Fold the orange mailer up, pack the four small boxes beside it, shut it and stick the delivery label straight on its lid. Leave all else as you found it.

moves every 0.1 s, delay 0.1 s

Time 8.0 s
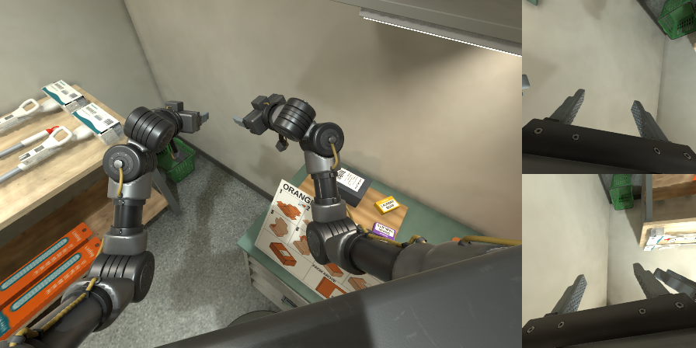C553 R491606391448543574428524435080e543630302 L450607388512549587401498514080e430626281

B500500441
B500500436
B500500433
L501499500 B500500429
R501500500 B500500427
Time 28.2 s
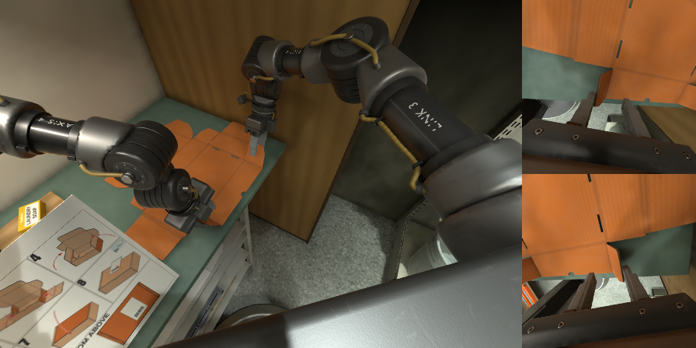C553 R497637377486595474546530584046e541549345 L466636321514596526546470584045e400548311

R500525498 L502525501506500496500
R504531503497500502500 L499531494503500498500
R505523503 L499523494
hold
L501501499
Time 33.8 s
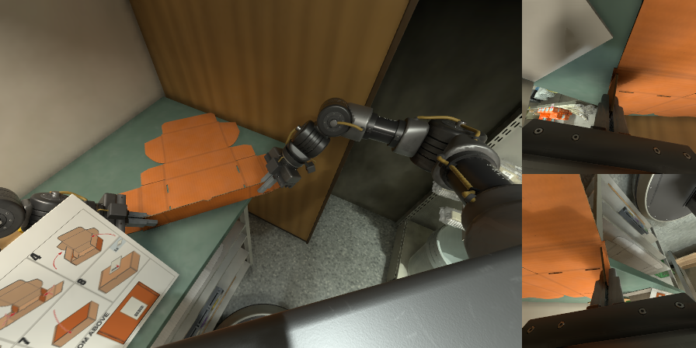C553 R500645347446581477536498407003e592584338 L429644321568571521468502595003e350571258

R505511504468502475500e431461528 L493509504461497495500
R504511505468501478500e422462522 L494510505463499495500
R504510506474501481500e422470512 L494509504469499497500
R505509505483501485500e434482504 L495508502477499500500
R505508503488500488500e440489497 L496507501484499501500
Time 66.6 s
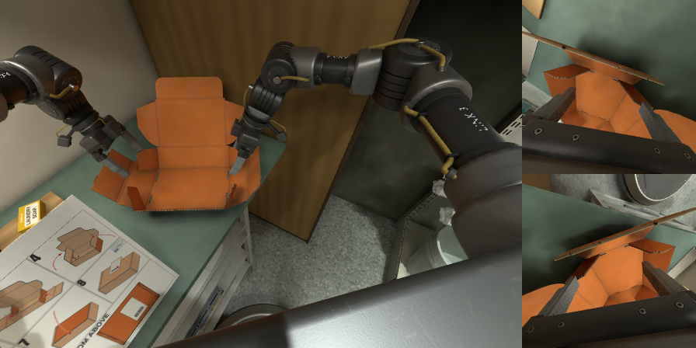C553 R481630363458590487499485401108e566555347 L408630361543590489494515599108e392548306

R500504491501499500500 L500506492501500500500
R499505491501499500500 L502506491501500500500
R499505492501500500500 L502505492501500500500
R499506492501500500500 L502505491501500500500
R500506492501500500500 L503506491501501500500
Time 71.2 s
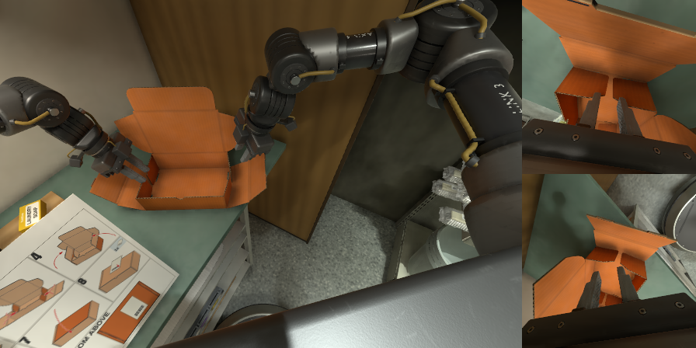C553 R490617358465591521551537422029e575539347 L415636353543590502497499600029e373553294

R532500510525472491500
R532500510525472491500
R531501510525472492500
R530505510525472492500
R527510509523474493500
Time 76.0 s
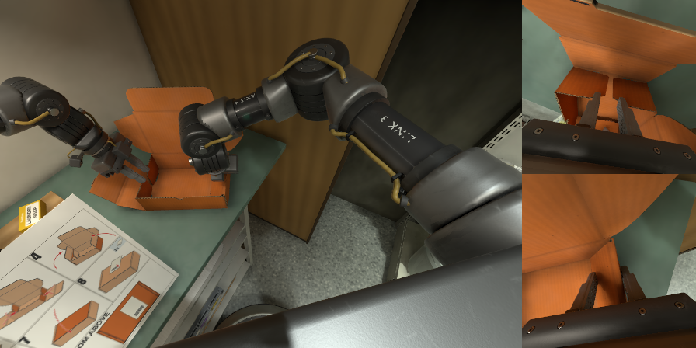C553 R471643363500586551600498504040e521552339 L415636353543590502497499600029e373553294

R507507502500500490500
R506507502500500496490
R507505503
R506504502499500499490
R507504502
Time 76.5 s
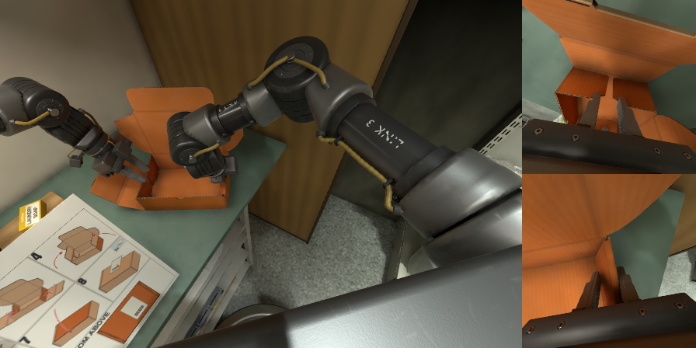C553 R473644363506586551600491504027e518551337 L415636354543590502497499600029e373553294

R509504503
R508504503499501497490
R507504503499501496490
R506505503499501496490 L500511500
R506505503499501495490
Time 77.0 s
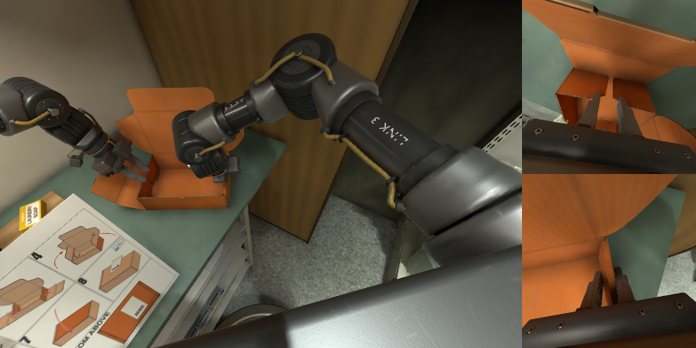C553 R474644363504586551600493504020e520551339 L415636354543590502497499600029e373553294

R506505503499501495490
R505505503499501495491
R505505503500501495491
R504505503500501495491
R503505503499500495492 L500510500
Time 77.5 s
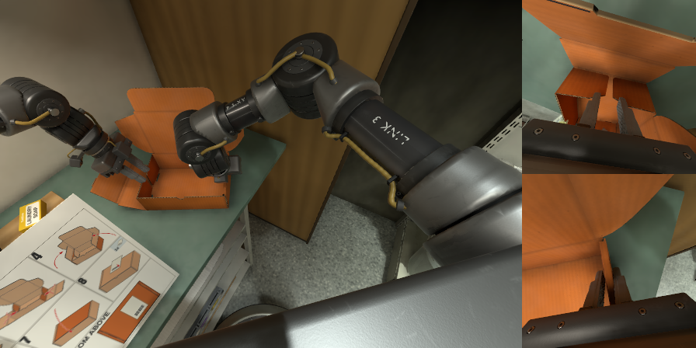C553 R475644364504586551600493503011e520551339 L415636354543590502497499600029e373553295

R501505502499500495494
R501505502499500496494
R501506502499501497497
R500511503499501499500
R499516502499501502506
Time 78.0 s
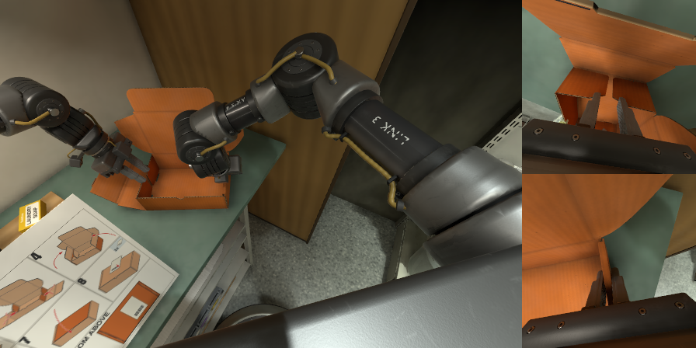C553 R475644364505586551600493504011e520551339 L415636354543590502497499600029e373553295

R499522502499500504500
R498523502499500504500
R498519503
R498518503500499500506
R498516504502499500500
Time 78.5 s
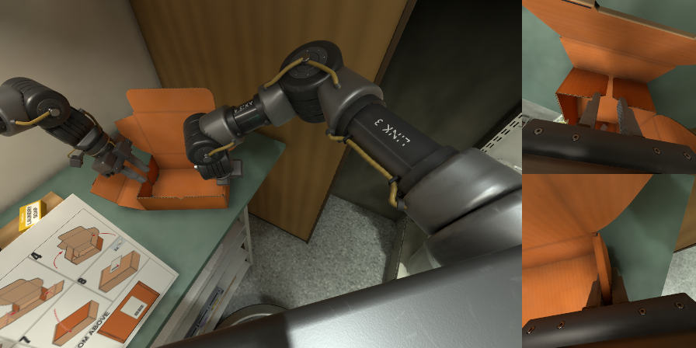C553 R474648364500588548600499503010e523554341 L415636354543590503497499600029e372553295

R499515504503499500520
hold
R499514504504499499500
R499514505
R499513505
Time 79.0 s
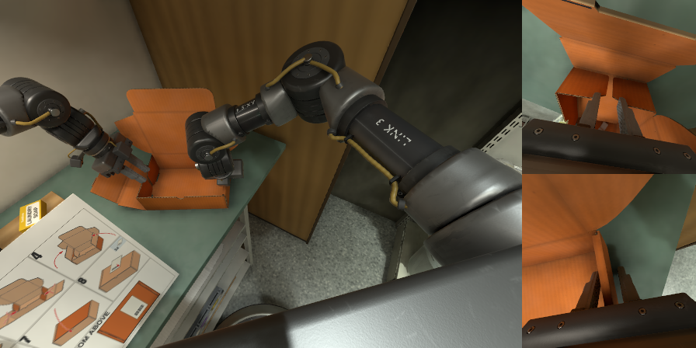C553 R474649363499589546600499504030e524554341 L415636354543590502497499600029e372553295

hold
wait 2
R500503505 L495507500
R500495505 L493501500
R499493505 L494490500
R500496504 L500477500
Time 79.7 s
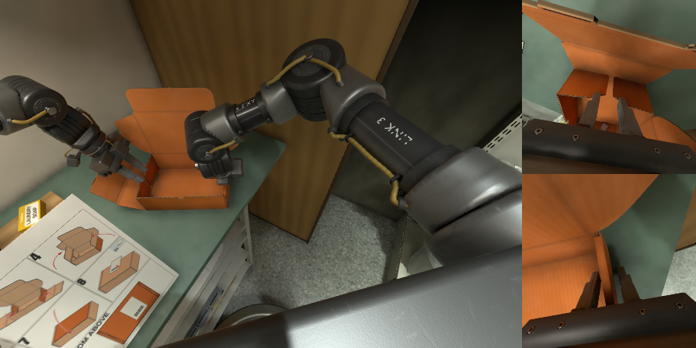C553 R475647363500588548600498504030e524553339 L414635352543590501497500600032e373551293

L503466500
R502499500502500500470 L501464499501502501497
L493469501509511504500
L483476503518521507496
L473486505524527509500
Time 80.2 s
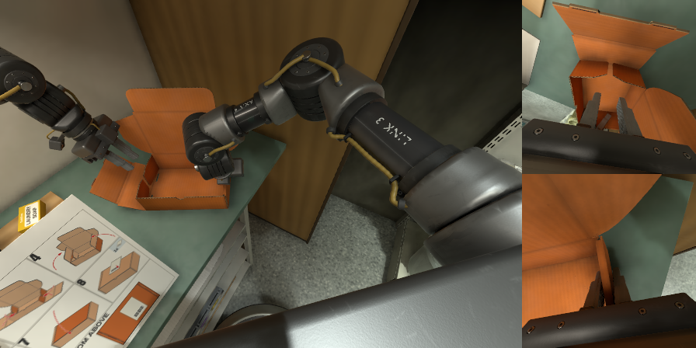C553 R475647363500586550600498504010e524553339 L411619353538592507511488599027e369541289

R499500499500500500500 L466493505525528510500
L465498505524528510500
L465499506525528510500
R500501500 L465500507525528509500e479499471
R500502500 L466500506525528509497e481502472
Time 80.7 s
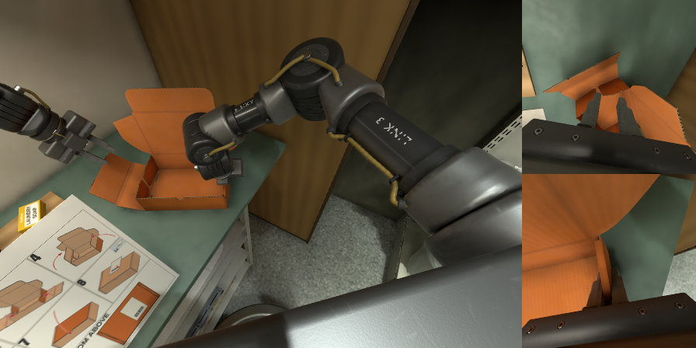C553 R475647363499586550600499504009e524553339 L394617356532590530559457568027e359539276

L466499506525529510500
L467500506525528510500
L468503506525528510500
L471508505523526509500
L482518503516517506500
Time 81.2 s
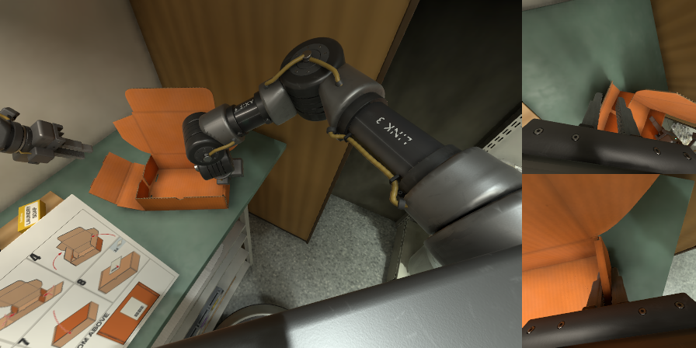C553 R474647363499586550600499504009e524553339 L378618359537579549587452511024e351543264

L494528502507507502500
L505532501
L510529501
L508519501
L504508500
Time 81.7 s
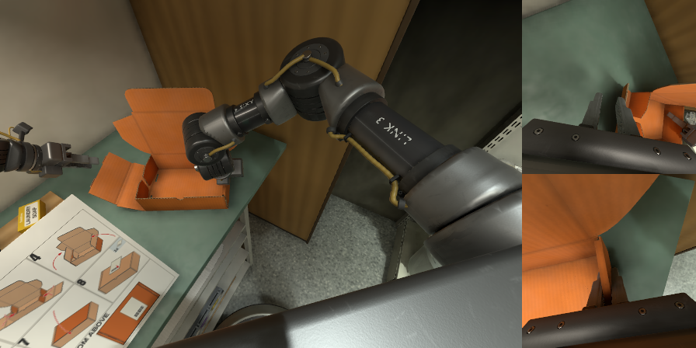C553 R474647363499586550600499504009e524553339 L379631360539576551588453503024e352551266

hold
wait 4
L500500501
hold
L501500501
hold
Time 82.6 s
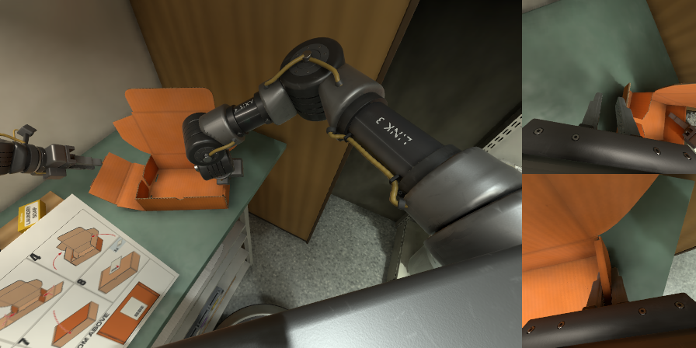C553 R474647363499586551600499504009e524553339 L379631360539576552588453503024e352551266

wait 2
L506504500
L513505500
L520497500
L523486501500500500519e501490502
L524483501e501486503
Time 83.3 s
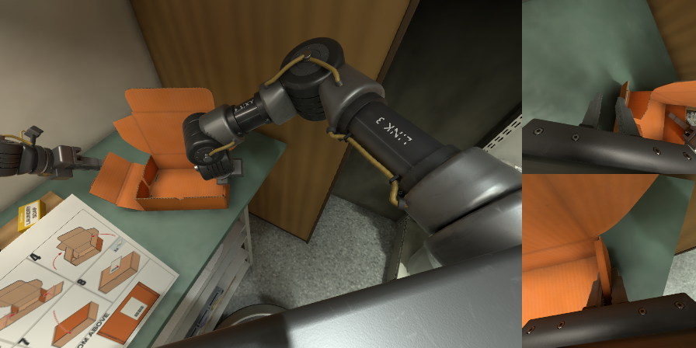C553 R474647363499586551600499504009e524553339 L385631360539576552588453503024e352551266

L523486501500500500537e502492503
L523493501500500498500e501498503
L524499501500500495519
L528507501500500491500
L530514501500500489500
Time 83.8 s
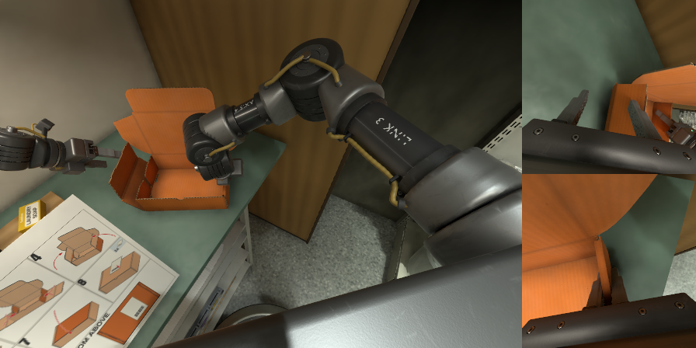C553 R474647363499586551600499504009e524553339 L397627360542574552586449503072e353551268

L528518501500500491500
L524517501500500495488
L523511501
L525506501500501501490
L524504501500501505500
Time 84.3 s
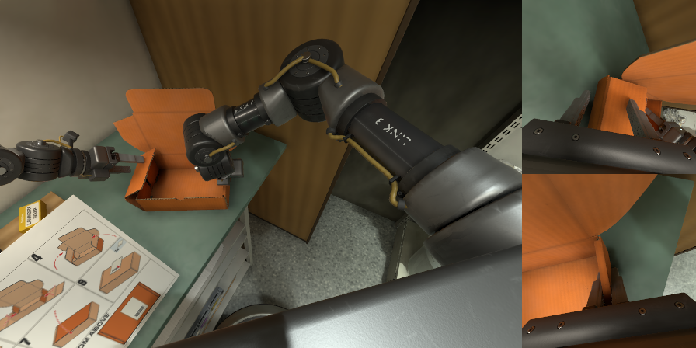C553 R474647363499586551600499504009e524553339 L410633361550569552580440503060e355557272

L520506500499500508500
L517507500499500509500
L514508500499500510497
L510509501499501513500e513489519
L504509501499501517493
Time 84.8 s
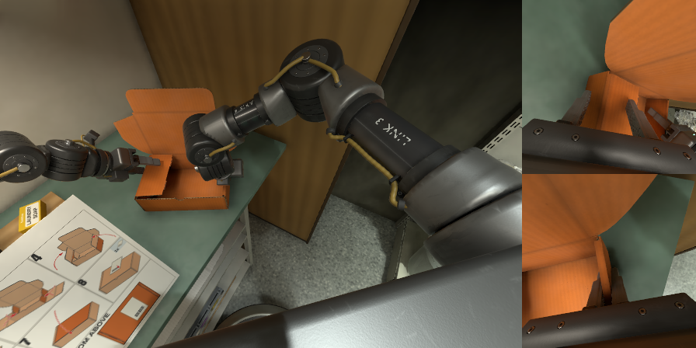C553 R475647363499586551600499504009e524553340 L419636361540576552587451503060e360555280

L501509501499500520500
L500510501499500520495
L499511500499500519500
L499511500499500518493
L498510501499500518500
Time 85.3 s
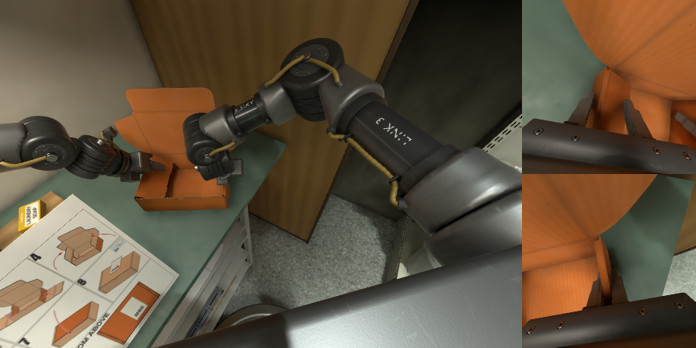C553 R474647363499586551600499503009e524553340 L419640361514585551598482503044e370549291

L498510500499500517497
L496509501499500516500
L494508500499500515495
L493506501499500510500
L494505501500500504490
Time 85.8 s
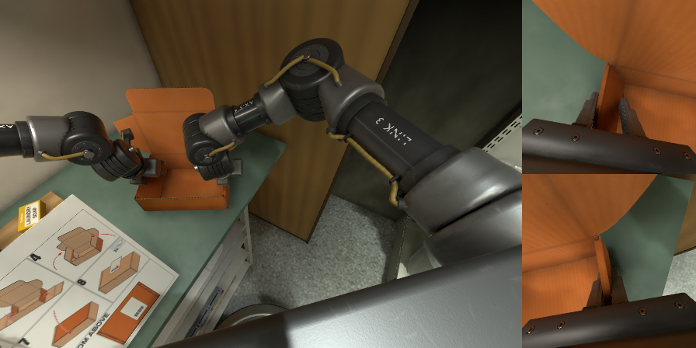C553 R474647363499586551600499503009e524553339 L417644361490586550599510503035e380548300

L493504500
L494503500500499500490
L493503500e500497499
L494502500e500498500
L494501500e500499501
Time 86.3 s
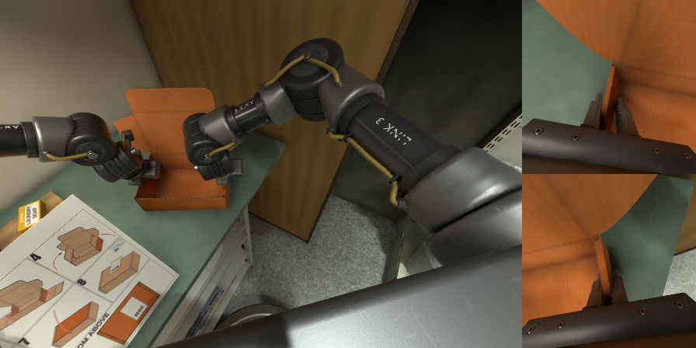C553 R474647363499586551600499504009e524553340 L415644361490586550599510503021e379548299

hold
hold
L496501501500500502490
L497500501500500502490
L497500501500500501490
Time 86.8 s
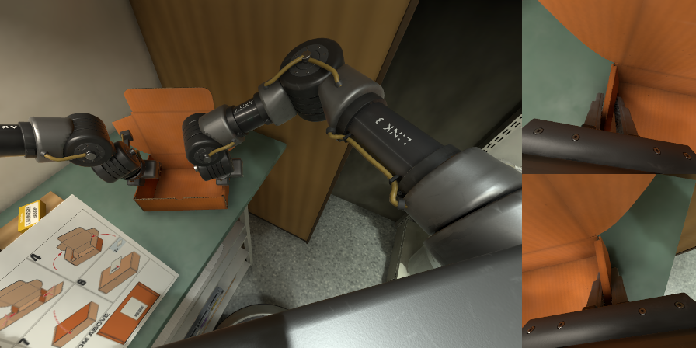C553 R474647363499586551600499504009e524553339 L414645361489586550599511503019e379548298

L498500501500499501491
L498501501500499502492
R502502501 L498501501500499503492
L499501501500499503493
L499501501500499503493
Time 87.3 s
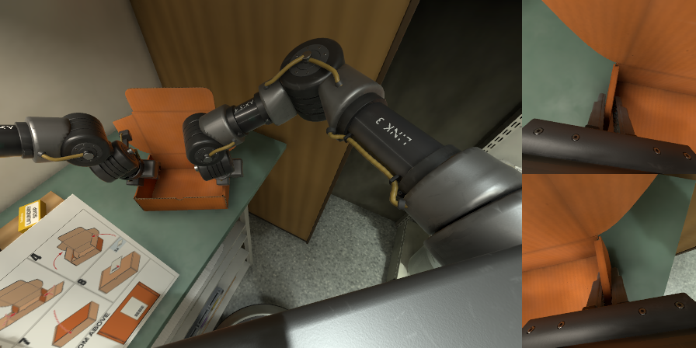C553 R474647363499586551600499504009e524553340 L414644361491586550600509502014e378548298

R502502501 L499501501500499503493
L499501501500499503494
hold
L499501501501499503494
L499501501501499503494
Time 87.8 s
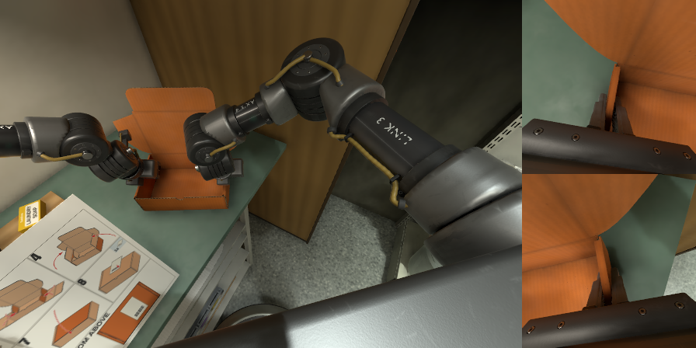C553 R474647363498586551600500504009e524553340 L414644361492587549600508502011e378548298

L499501501500499504494
hold
hold
hold
R510502506499500498506 L507501505500498504506
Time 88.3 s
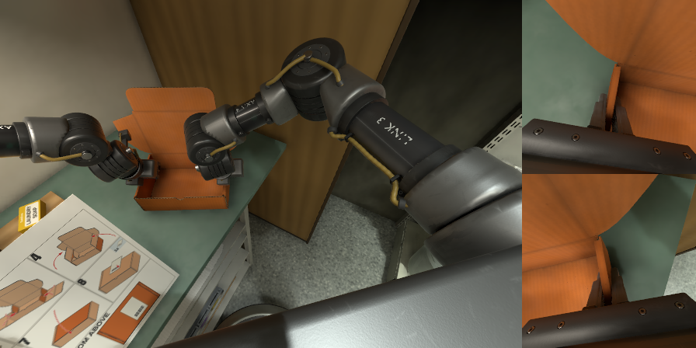C553 R474647363498586551600500504009e524553340 L414644361492587549600508502011e378548298

R518502511 L516501510
R524502515499499498500e518494508 L522502513500498504500
R524502515 L522503512500498503500
R516502509 L514506507500498499500
L506511503501499496506
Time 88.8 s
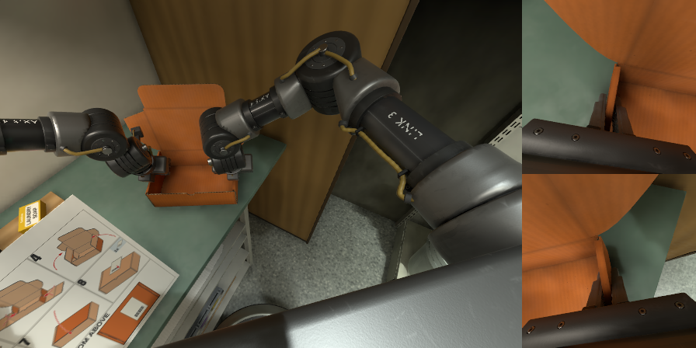C553 R482647369498586550600499505010e532551343 L422645365490586549600509504012e385550303

R501502500500500499500 L501515501501499495500
L500519500500500496500
L500518500499500498506
L500518501501500500506
hold
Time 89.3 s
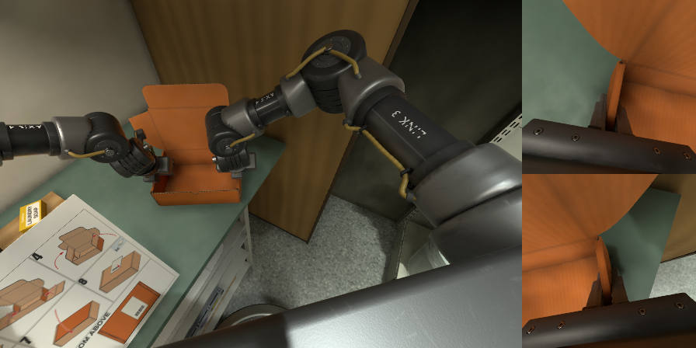C553 R483647369498586550600499505010e532552344 L423648366496588548600501506010e383553303

R500502502500500499521 L500515502503501501520
hold
hold
hold
hold
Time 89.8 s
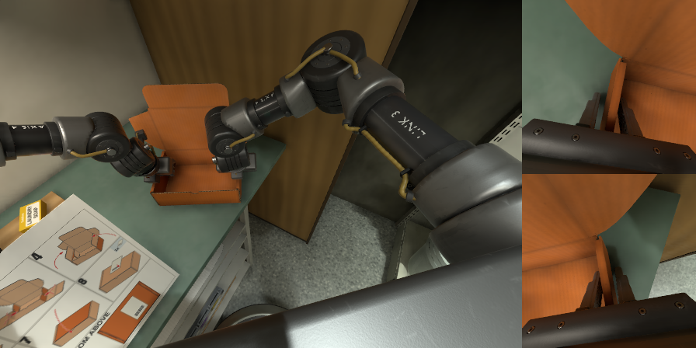C553 R483648369499586550600498505031e532552344 L423649366496589546600501505030e384553303

R499501502 L499512503
hold
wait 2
R499486493 L500497494
R500471484 L501481485
R500460478e498465497 L501467479e486475490
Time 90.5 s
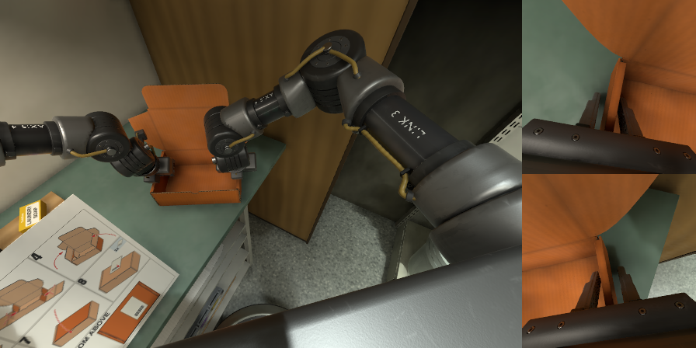C553 R483644366499586550600498505031e532548342 L424648363496589546600502505030e382551301

R501458475500500500500e492455492 L502458476e488469490
R501458475e487448487 L502458476e491468490
R504462479499499499504e494453488 L498461480501499500518
R518471488495493498500e523464499 L476470490498494498500
R533480496490487498509e553475509 L452479498495487496533
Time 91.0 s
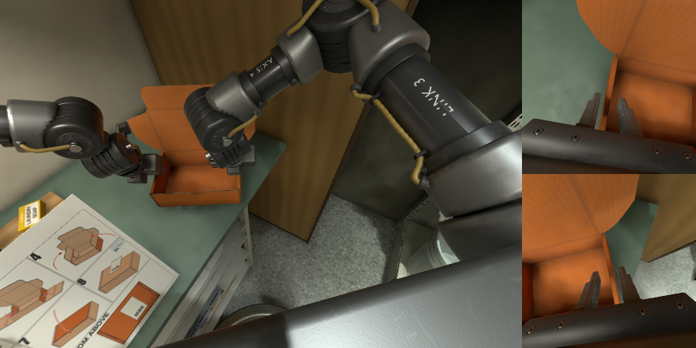C553 R485624356498587550600498507031e532526339 L423629353496586550600502506041e376536295

R542482503488483498500 L438485498491477493500
R543479505487482497504 L437487491488470491522
R538473507487482497500 L441493476486465490500
R532468509487482498500 L446498462486464490522
R527465511487482498500 L452503452486464489500e478500472
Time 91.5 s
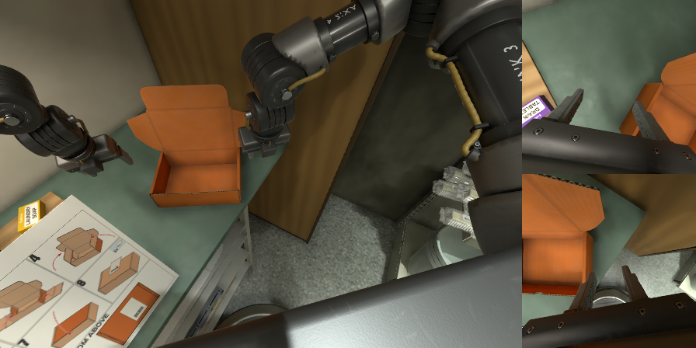C553 R503613357491595530593498535044e565517341 L394622346490595530586493550090e363533281

R525462512487482497500 L456506447485464489500e477502469
R524461513488482497500 L459509446485465489500e478506468
R523464513488484498500 L462514448486466490500e478511467
R514477508492489499500 L470528460491477493500e485518478
R505491503 L481541475495489497500
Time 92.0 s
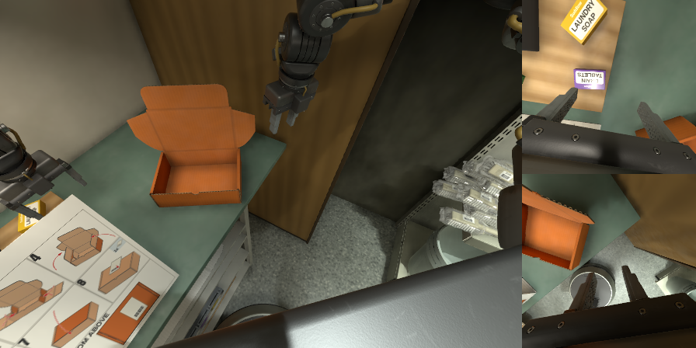C553 R516594364489599506579505561044e579508336 L373627321499600503541498591102e353537266

L490533488
hold
R501500500
hold
hold
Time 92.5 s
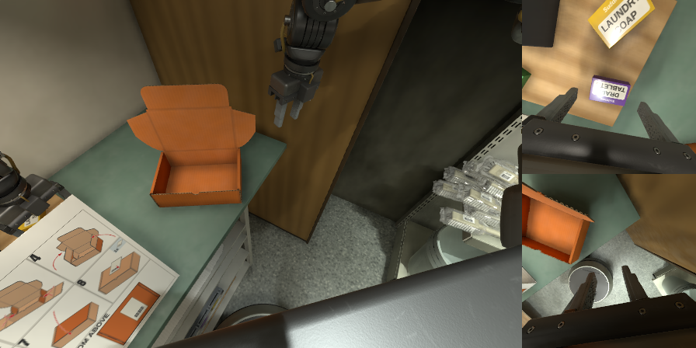C553 R516594364489599505578506563044e579508336 L369637316500600500536500593102e352541264

hold
hold
R500500499
hold
hold
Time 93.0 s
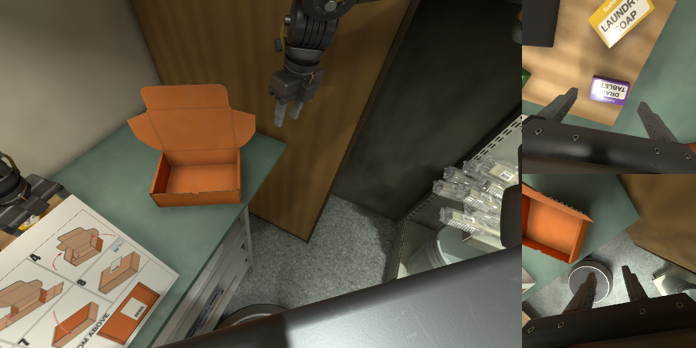C553 R516594363489599505578506563044e579508336 L369637316500600500537500593102e352541264

hold
hold
L500512500500499500500
L500523501500498500500
L500527500
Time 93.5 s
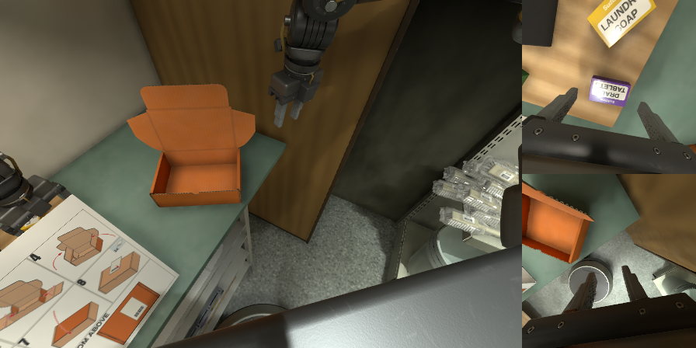C553 R516593364489599505578506563044e579508336 L369641317500600500535500594102e352544266

R500500500 L500524501
L500518500
L500511500
L500505499
hold
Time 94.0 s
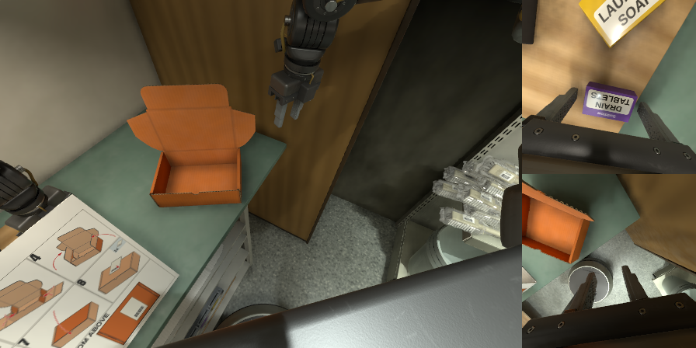C553 R516593363489599505578506563044e579508336 L369649317500600500535500594102e353548267

hold
L500500500500500500462
hold
hold
hold
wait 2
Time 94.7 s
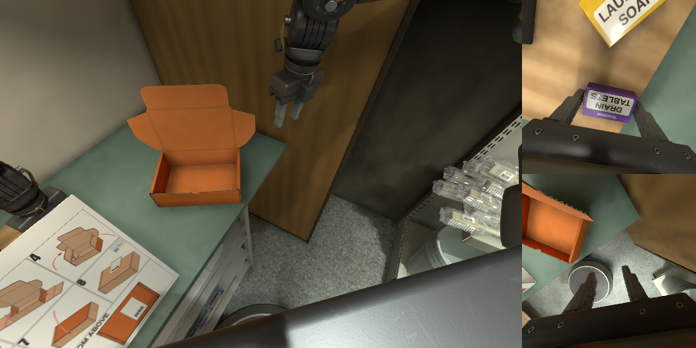C553 R516593363489599505578506563044e579508336 L369650317500600500535500594074e353548267

hold
hold
L500473500
L502447502
L510435511500498500500e503464499
L520444521499495500500e513468516
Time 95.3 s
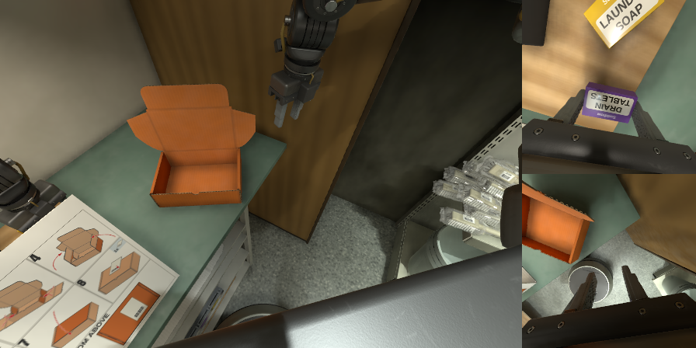C553 R516594363489599505578506563044e579508336 L370637317500600501535499594074e352540265

L531464536499492500500e523478534
L540485547499489500500e532490547
L546498552500488500500
L548501551500488500500
L552500544501489500500
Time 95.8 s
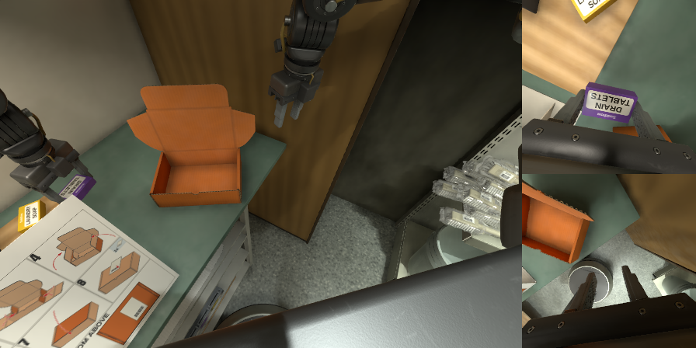C553 R516594363489599505578506563044e579508335 L388625337500600499519500598074e368535287

L557501537501489500500e546497541
L563501526501488500500e545495535
L566499517500488500500e542497529
L568499510500491500500e541503526
L568499509500494500500e544500524
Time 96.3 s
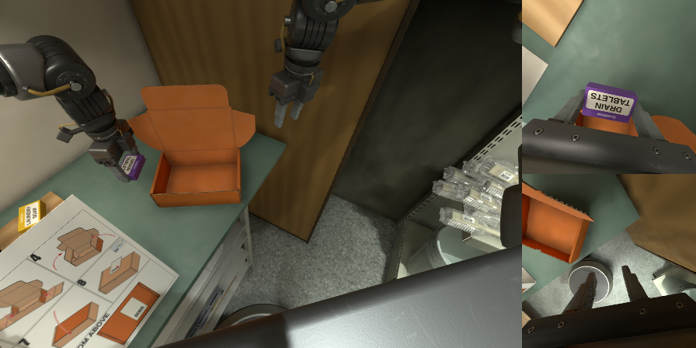C553 R516594363489599505578506563044e579508336 L418625352500600500499500600074e390535304

L569500509500496500500e550496523
L568502509e553498521
L561515509e549510518
L552531510e545524516
L530549509e531537512
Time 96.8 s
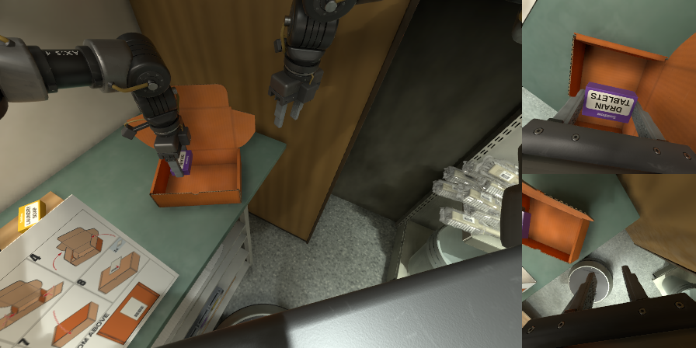C553 R516593363489599505578506563044e578508336 L450629357500600499494501600074e415538314

L512558508e520546508
L501548505e509537504
Re500497499 L498529502
L498513500
L500505500501500500513
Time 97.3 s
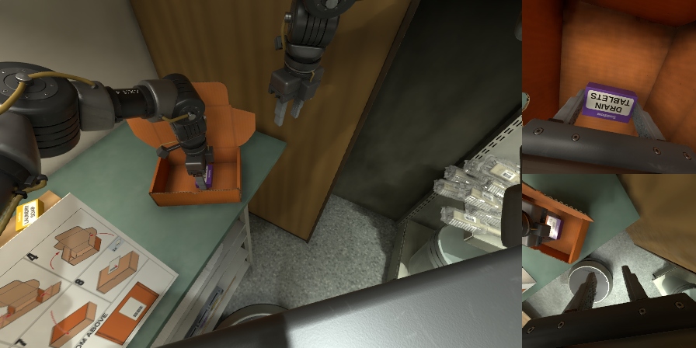C553 R516593363489599505578506563044e579507335 L456649359500600499494501600074e422552316

hold
hold
hold
hold
hold
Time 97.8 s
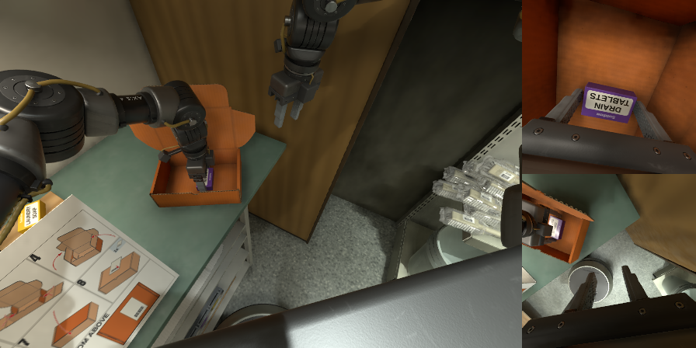C553 R516594363489599505578506563044e579507335 L456651359500600500494500600087e422553316

hold
hold
L499500499
hold
hold
hold
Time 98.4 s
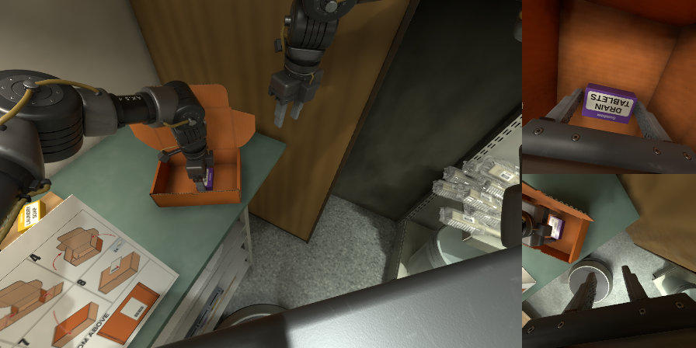C553 R516594363489599505578506563044e579507335 L456651359500600500494500600087e422553316

L500473497500500500503
L498447495500500500504
L489435493
L476443490500500500507
L456462490
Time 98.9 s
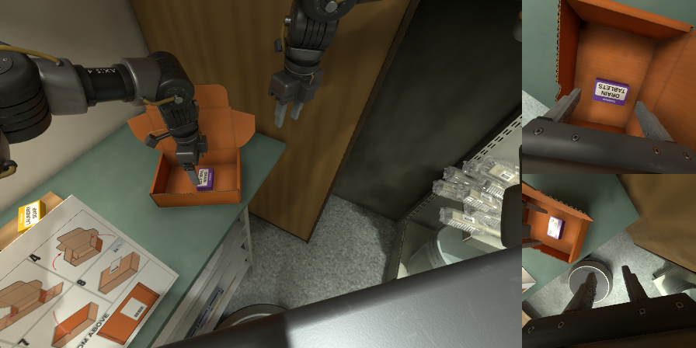C553 R516594363489599505578506563044e578507336 L451629357500600501494499600094e413538314

L441483491499500499500
L433496491
L431500491499500500504
L431500491500498500500e457495476
L432500490500495500500
